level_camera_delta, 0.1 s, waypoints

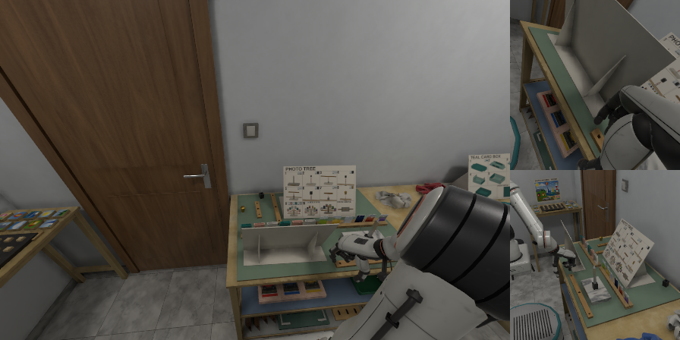R 371 715 377, 4 100 -6, -58 7 81, 49, tips 21 18 176, 21 115 178, 9 62 105, -14 57 94, -30 55 85. Base. Camera 775, 0 53 85, 100 0 0

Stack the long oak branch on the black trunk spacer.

R500508500500500500501t500500500m500500500r500500500l500500500 B500501500
